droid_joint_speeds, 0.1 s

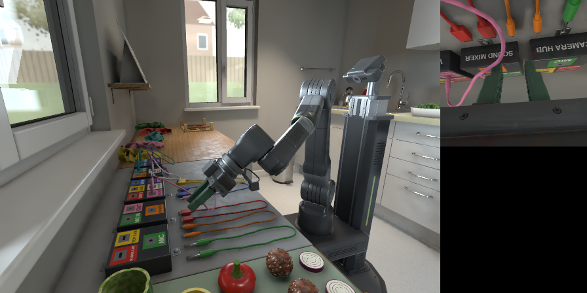R joints -34 24 84 -45 41 -115, 641 208 824, 74 -6 -67, 9 100 1, 27. Torso joints 96. Base. Camera 712 714 1103, -27 -93 -25, -96 28 -2

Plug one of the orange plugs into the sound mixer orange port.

[0.06, 0.14, 0.16, -0.25, -0.25, 0.29, 0.81, 0.000, 0.000, 0.000, 0.00]
